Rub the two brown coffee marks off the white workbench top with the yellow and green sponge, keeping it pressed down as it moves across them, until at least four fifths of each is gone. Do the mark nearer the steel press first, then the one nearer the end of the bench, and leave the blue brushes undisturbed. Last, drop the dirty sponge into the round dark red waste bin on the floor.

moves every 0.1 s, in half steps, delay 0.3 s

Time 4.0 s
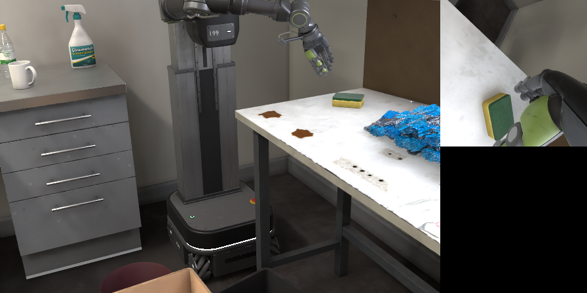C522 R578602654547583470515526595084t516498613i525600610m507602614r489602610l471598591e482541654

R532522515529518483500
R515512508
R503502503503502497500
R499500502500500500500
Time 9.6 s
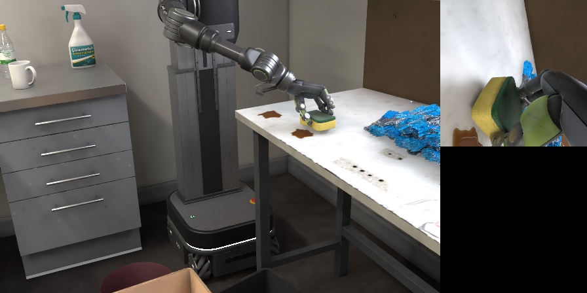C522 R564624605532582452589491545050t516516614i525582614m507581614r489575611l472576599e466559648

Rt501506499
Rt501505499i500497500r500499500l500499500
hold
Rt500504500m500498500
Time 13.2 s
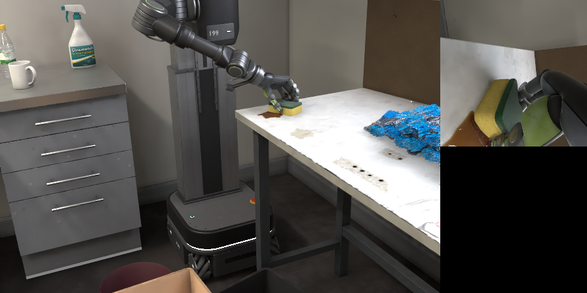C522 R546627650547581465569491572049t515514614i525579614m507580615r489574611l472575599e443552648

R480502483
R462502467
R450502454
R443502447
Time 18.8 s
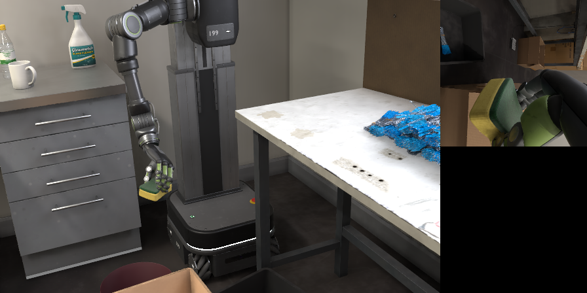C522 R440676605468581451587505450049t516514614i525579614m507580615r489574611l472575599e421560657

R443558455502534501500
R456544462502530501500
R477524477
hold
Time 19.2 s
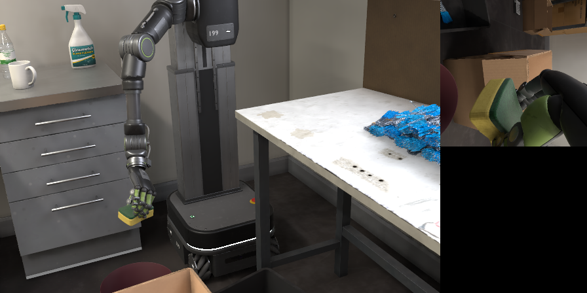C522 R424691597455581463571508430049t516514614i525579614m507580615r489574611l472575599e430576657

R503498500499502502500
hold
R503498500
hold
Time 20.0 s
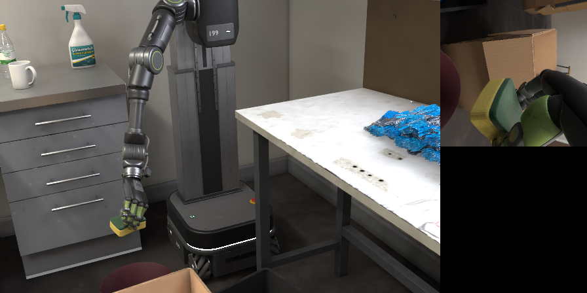C522 R419696593450581469563509423049t516514614i525579614m507580615r489574611l472575599e435587661

R502536501e501538498
R500548500e505556507
R502554501e509568514
R502546501e503554508
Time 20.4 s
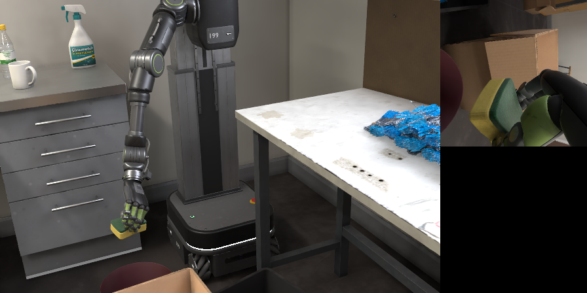C522 R420699593451581469563509423049t516514614i525579614m507580615r489574611l472575599e436590661

R502538501e500542500
R500536500e498540499
R502538501e500542500
R502538501e500542500
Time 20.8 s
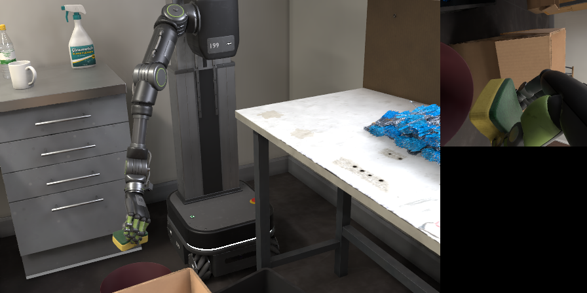C522 R420709593451581469563509423049t516514614i525579614m507580615r489574611l472575599e437602663

R500538500e500542500
R500538500e500542500
R502540501e500542500
R502532501e494530492
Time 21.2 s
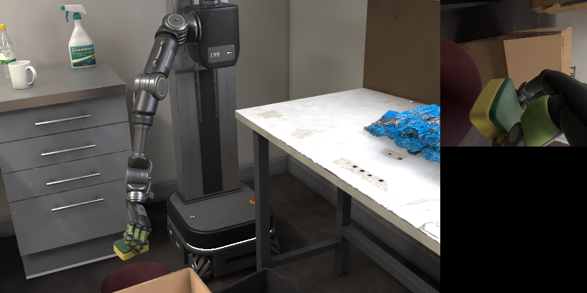C522 R420718593451581469563509423049t516514614i525579614m507580615r489574611l472575599e437610663

R502520501e489512485
Re492500491
hold
hold
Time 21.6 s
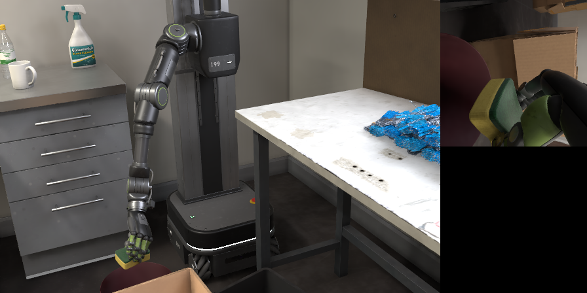C522 R420725593451581468563509423049t516514614i525579614m507580615r489574611l472575599e436618662

hold
hold
Rt501504500i500501500m500501500r500502500l500501500
Rt500497501i500509499m500508501r500511502l500509498
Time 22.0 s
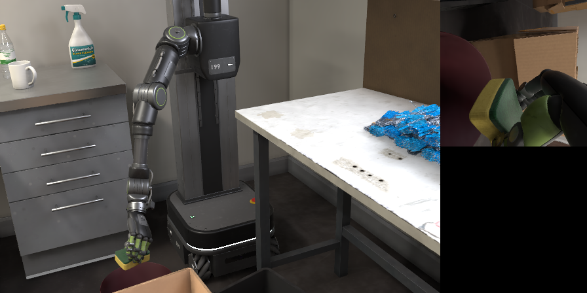C522 R420726593450581469563509423049t516514614i525579614m507580615r489574611l472575599e435618661

Rt500488500i500517497m500517500r500521501l499518495
Rt500485499i500518496m500520499r500523499l499520492
Rt501486499i500515496l499514494
Rt501492499i500507498r500509497
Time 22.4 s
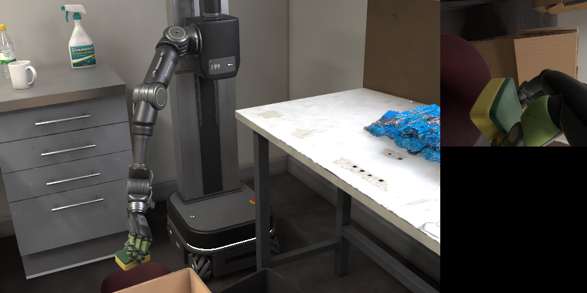C522 R420726593451581469563509423057t516511614i525585613m507585615r489580613l472580598e435618661

Rt500498500
Rt500501500
R499486502i500499500
R494464500
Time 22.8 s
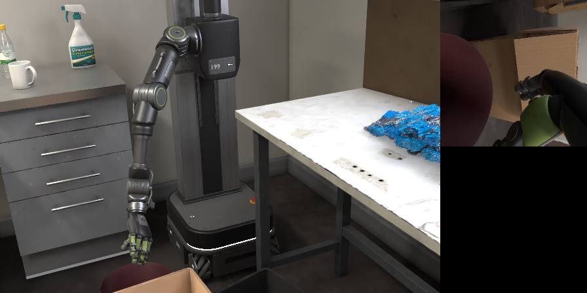C522 R420726593451581469563509423084t516497613i525601609m507602614r489599611l471597591e435618661

R480444504500504500500
R456436514500510500500
R432438523500514500500
R417446528500518500500
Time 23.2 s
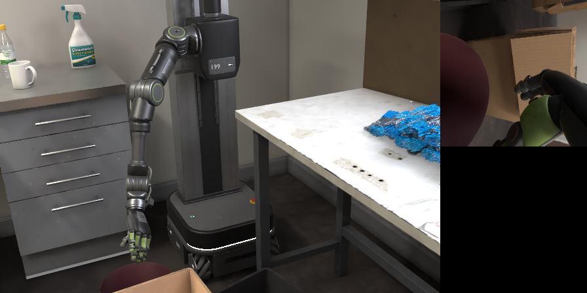C522 R419721593450581468563509423084t516498613i525600610m507602614r489600611l471597591e433614659

R415454527500518500500
R426464523500516500500
R449474516500510500500
R475486507500506500500
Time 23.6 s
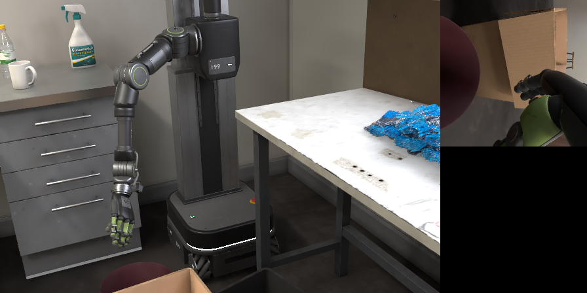C522 R407711596448581473556508418084t516498613i525600609m507602614r489600611l471597591e422599659

hold
R502498501
hold
hold
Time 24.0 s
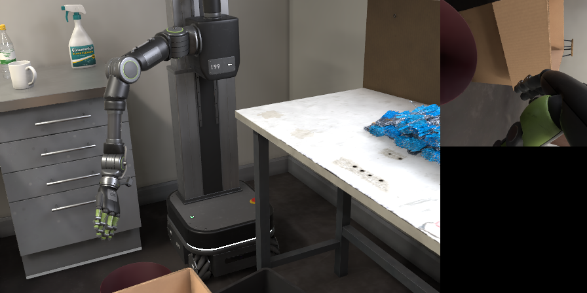C522 R396706600446581477549508413084t516498613i525600609m507602614r489600611l471597591e415595662

R500498500
hold
hold
hold
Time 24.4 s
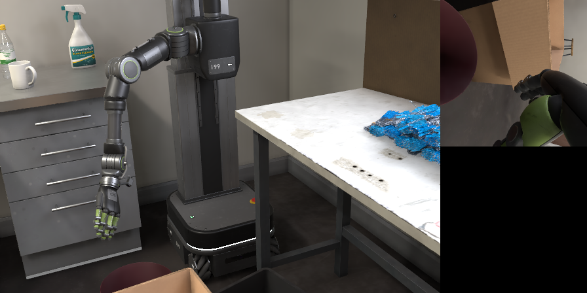C522 R396706600446581477549508413084t516498613i525600609m507602614r489600611l471597591e415595662

hold
hold
hold
hold
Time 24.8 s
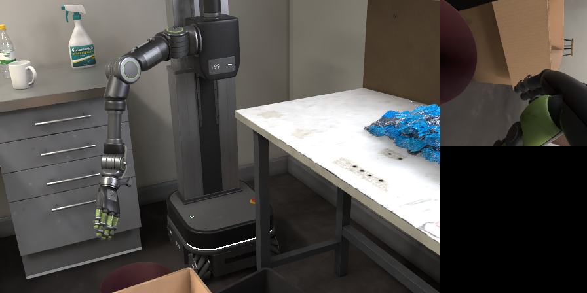C522 R396706600446581477549508413084t516498613i525600609m507602614r489600611l471597591e415595662

hold
hold
hold
hold
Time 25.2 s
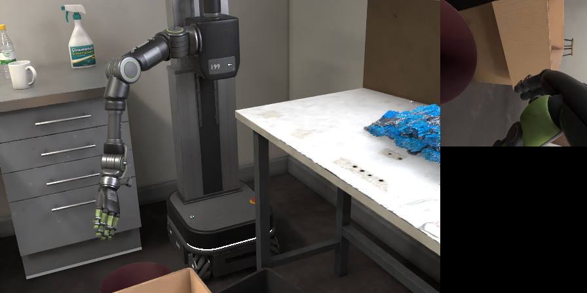C522 R396706600446581477549508413084t516498613i525600609m507602614r489600611l471597591e415595662

hold
hold
hold
hold
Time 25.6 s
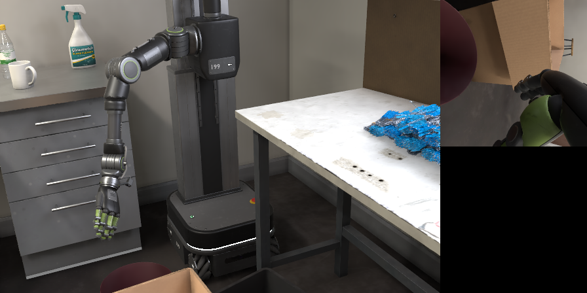C522 R396706600446581477549508413084t516498613i525600609m507602614r489600611l471597591e415595662

done
